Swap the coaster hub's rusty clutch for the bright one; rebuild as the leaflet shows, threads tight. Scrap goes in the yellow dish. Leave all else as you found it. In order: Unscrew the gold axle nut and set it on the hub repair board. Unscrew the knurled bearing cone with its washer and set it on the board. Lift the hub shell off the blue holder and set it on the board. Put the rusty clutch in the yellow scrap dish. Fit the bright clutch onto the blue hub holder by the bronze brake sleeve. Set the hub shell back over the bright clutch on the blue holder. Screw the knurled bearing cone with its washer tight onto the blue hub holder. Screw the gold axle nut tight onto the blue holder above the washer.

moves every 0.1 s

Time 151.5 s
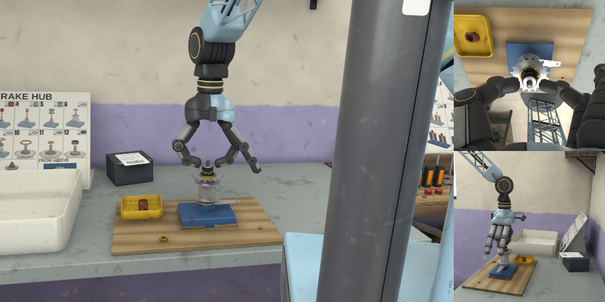C515 R493573483500600500597500525030t500473658i530617664m500526660r470614666e536433402

R500500500500450500500i500510492r500512491
R501500500500451500500r500509493
R500500500500451500500
R501500500500450500500i500502498
R500500499500450500500
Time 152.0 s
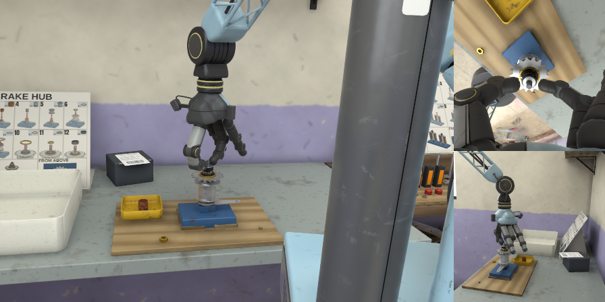C515 R493573483501600501541499591029t500473657i530624657m500525660r470624657e544433407

R500500499499450501500
R500500500499451501500
R501500501500451500500
R500500500500450500500e521504511
R500500499500450500500
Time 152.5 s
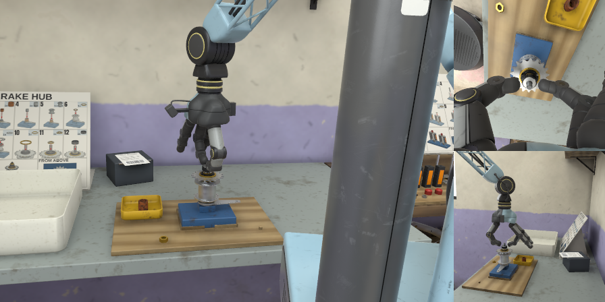C515 R493573482500600500455500589029t500473658i530625657m500525660r470624657e554435412

R501500500500450501500
R500500500500450501500
R500500500500451500500
R501500500500451500500
R500500500499450500500
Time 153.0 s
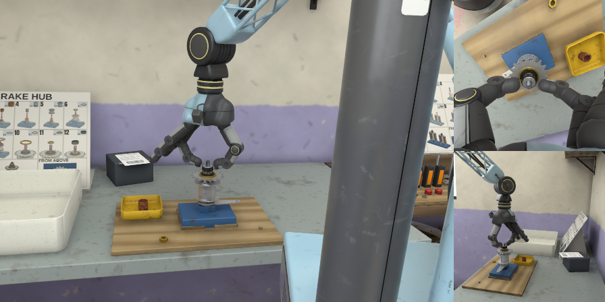C515 R493573482500600500402500522029t500473658i530625657m500525660r470624657e563438418

R501500500499450500500
R500500500500450500500
R500500499500451500500e522511513
R500499500500451500500
R501501501500450501500
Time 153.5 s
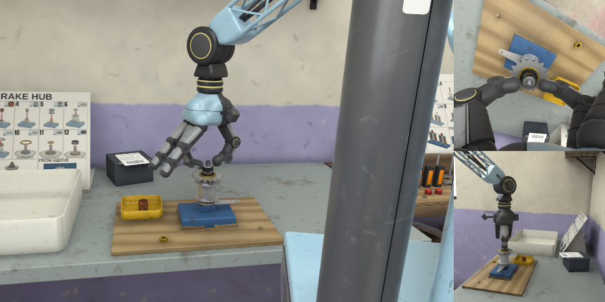C515 R493573483500600500422500438029t500473658i530625657m500525660r470624657e573443425

R500501500500450501500
R500500499500450500500
R500499500500451500500
R500500500500451500500
R501500500500451500500
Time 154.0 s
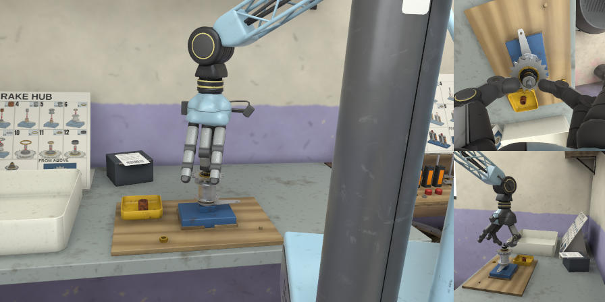C515 R493573482500600500499500400029t500473658i530625657m500525660r470624657e582450431

R500500500500452500500e519520513
R500501500500453500500
R500501500500453500500
R500500500500464500500
R500500500500482500500
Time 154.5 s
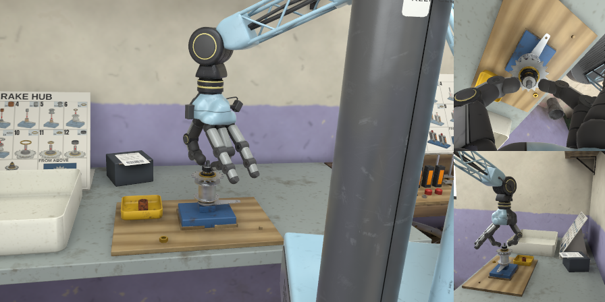C515 R493574483500600500567500426029t500473658i530625657m500525660r470624657e590459437

R500500500
hold
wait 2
Rt500502500m500498500
R501499499500501500500t500505500m500495500
Rm500495500
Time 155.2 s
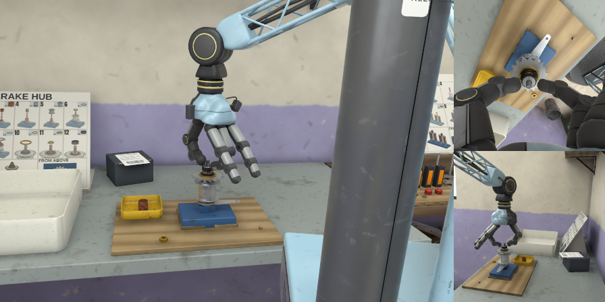C515 R493573482500600500567500426024t500475658i530625657m500522660r470624657e590460438

R500500500500501500500m500495500
R500500500t500503500m500495500
R500500500500501500500t500498500m500495500
R501500499m500498500
R501500499500504500500t500501499i500498502m500496498
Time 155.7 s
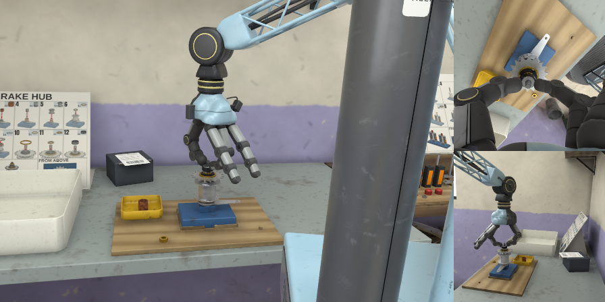C515 R494574482500600500566500425018t500476658i530625657m500517661r470624657e590459437

R500500500500519500500t500505498i500496504m500493496r500496504
R499500500500536500500t500507497i500493506m500489494r500491507
R499500500500546500500i500492506r500491507e486484491
R499500500500548500500t500508497i500492506m500488494r500492506
R499500500500549500500i500492506r500492506
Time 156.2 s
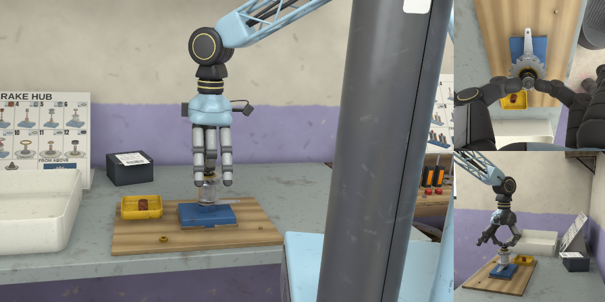C515 R493574482500600500504500400018t500477658i530615664m500518660r470615665e585453433

R499500500500549500500i500492505r500492505
R499500500500549500500i500492505m500487493r500492505
R499500501500550500500i500492505r500492505
R499500501500550500500i500492505r500492505e483488489
R500500501500550500500i500492505r500492504
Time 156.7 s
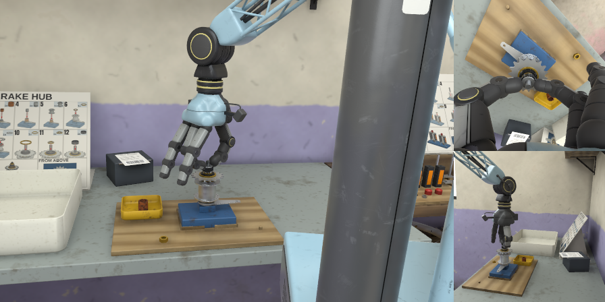C515 R493573482500600500425500434017t500477658i530603672m500518661r470602673e575445427

R500500501500550500500i500491504
R500500501500550500500
R500500501500549500500i500495502r500496502
R500500501500549500500
R501500501500550500500
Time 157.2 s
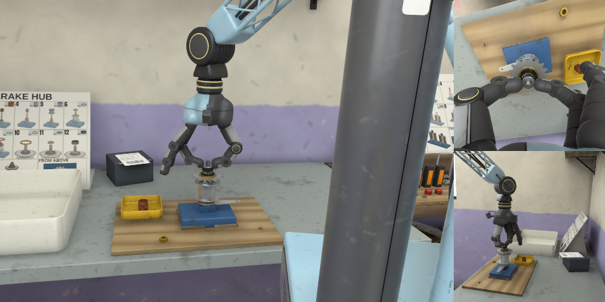C515 R493573483500600500401500516017t500477658i530595676m500518661r470595676e566439420

R501500501500550500500
R501500501500550500500
R501500501500550500500
R501500500500550500500e484495491
R501500500500549500500
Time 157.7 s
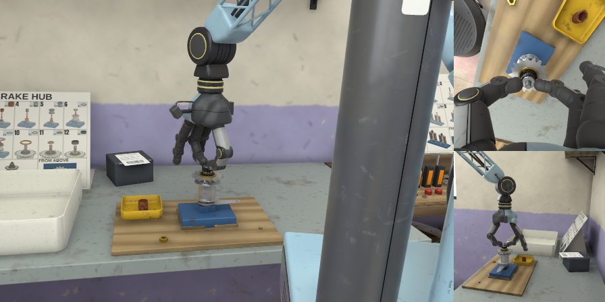C515 R493573483500600500451500587017t500477658i530595676m500518661r470595677e556436414

R501500500500549499500
R501500500500550499500
R501500500500550499500
R502500499500550500500
R501500499500550500500
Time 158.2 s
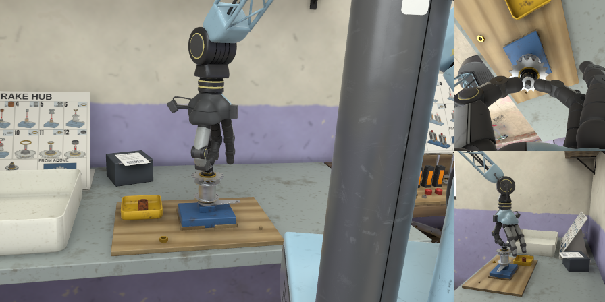C515 R493573483500600500537501593017t500477658i530595676m500518661r470595677e547434409

R501500499500550499500
R501500499500549499500
R501500499500549499500
R501500499501550499500e485499491
R500500499500550499500
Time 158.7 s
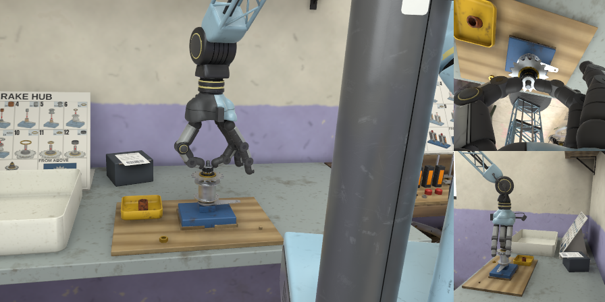C515 R494573483500600500595500530017t500477658i530595676m500518661r470595677e539433403

R500500499500550500500
R500500499500549500500
R500500499500549499500
R500500499500550499500
R500500499500550499500
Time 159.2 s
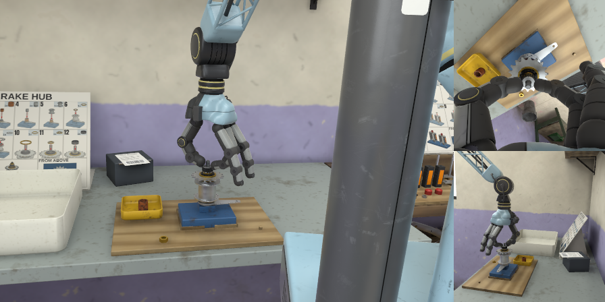C515 R493573482500600500584500445017t500477658i530595676m500518661r470595677e530433398

R500500499500538499500
R500500499500518500500
R500500500500504500500
hold
Rm500488494
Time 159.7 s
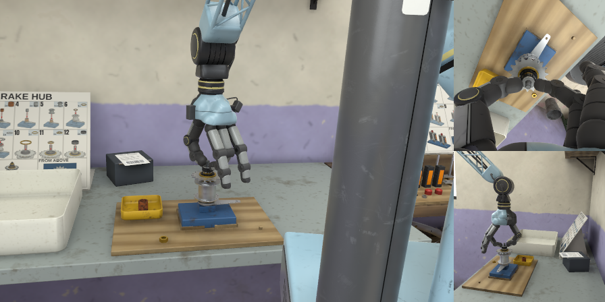C515 R493573482500600500567500426017t500477658i530595676m500518661r470595677e526434396

Rt500503498m500494497
Rt500499500m500499500
Rm500501500
R499500501500499500500t500499500
R499500501500487500500t500498500m500502500
R500500500500468500500t500497500m500502500
R501500500500454500500t500495500i500504498m500507500r500504498
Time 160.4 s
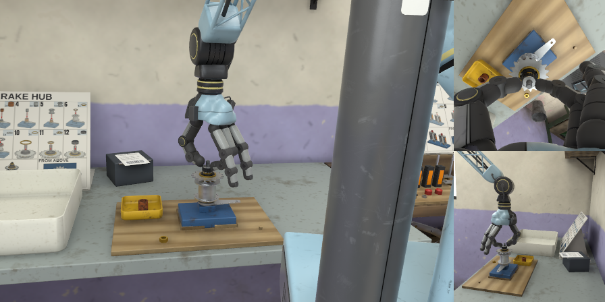C515 R493573482500600500586500449022t500475658i530595676m500520661r470595677e528434397

R501499500500450500500t500497500i500515492m500507499r500516491
R500499500500450501500i500517491m500505499r500520488
R500500500500450501500i500521487m500501500r500520487
R500500500500450500500i500516488r500515489
R500500500500450500500i500512491m500499500r500511492
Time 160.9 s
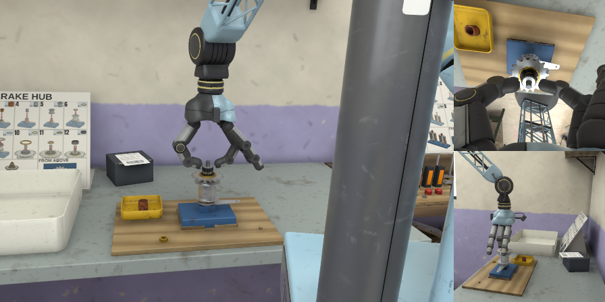C515 R493573483500600501594499535030t500472658i530619661m500525660r470619662e537433402

R500500500499450500500t500501500i500507494r500507494
R501500500499451501500e521501512
R500500500500451501500i500501499
R500500500500450501500
R500500499500450500500r500501499
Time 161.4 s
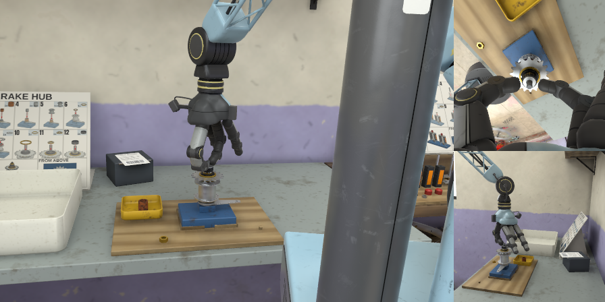C515 R493573483500600500531500595028t500473658i530624657m500525660r470624657e546433408

R500500500500450500500
R500499500500451500500
R501499500500451501500
R501500500500450501500e522506512
R501501500500450500500
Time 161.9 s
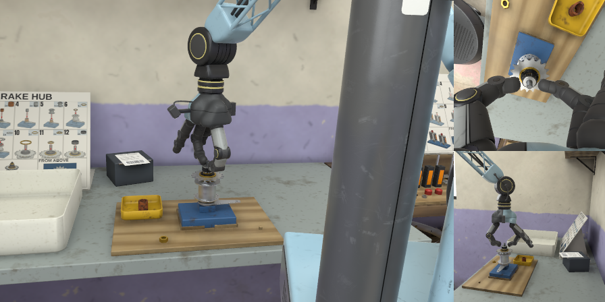C515 R493573483500600500446499584028t500473658i530624657m500525660r470625657e555435413

R500500500500450500500
R499500500500451500500
R500500500500451500500
R501500500499450500500
R500500500499450500500
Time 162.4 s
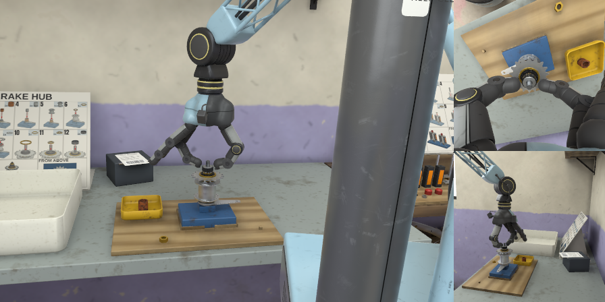C515 R493573482500600500401500511028t500473658i530624657m500525660r470625657e564438419

R500500500500450500500e522511514
R500500500500451501500
R501500500500451500500
R500500500500450500500
R499500499500450500500
